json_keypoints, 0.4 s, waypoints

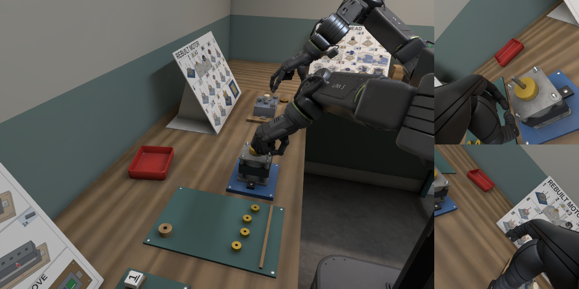R 452 -118 172, 0 0 -100, 98 18 0, 81, tips 13 -11 103, 20 88 105, 6 90 105, -8 34 56, -18 33 50. L 475 177 104, 0 0 -100, -98 -19 0, 4, tips 15 -26 90, 15 -48 92, 6 -38 52, -9 -36 47, -18 -35 43. Base. Camera 438 774 482, 23 -83 -51, -96 -27 2
{"right": {"points": [452.7, -118.1, 292.3, 402.9, -127.2, 172.5, 501.9, -109.2, 172.2], "thumb": [12.7, -10.6, 103.2], "index": [20.3, 88.0, 104.7], "middle": [5.6, 90.0, 105.2], "ring": [-8.4, 33.9, 55.7], "little": [-17.9, 32.5, 49.8]}, "left": {"points": [475.1, 177.6, 223.6, 463.3, 175.1, 103.6, 486.8, 179.7, 103.6], "thumb": [14.8, -26.4, 90.3], "index": [15.3, -47.6, 91.7], "middle": [5.7, -38.2, 52.5], "ring": [-8.6, -36.2, 47.1], "little": [-18.2, -35.2, 42.6]}, "base": [0.0, 0.0, 0.000]}

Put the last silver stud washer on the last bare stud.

{"right": {"points": [452.6, -118.5, 292.5, 402.8, -127.4, 172.6, 501.8, -109.5, 172.4], "index": [20.5, 89.2, 104.2], "middle": [5.7, 90.0, 105.2], "ring": [-8.4, 34.0, 55.8], "little": [-17.6, 32.6, 49.2]}, "left": {"points": [476.1, 168.4, 219.2, 466.3, 165.6, 99.2, 485.6, 170.8, 99.2], "thumb": [15.3, -32.1, 87.7], "index": [16.4, -40.8, 87.8], "middle": [5.7, -38.2, 52.4], "ring": [-8.9, -35.6, 47.0], "little": [-17.9, -35.2, 42.4]}}
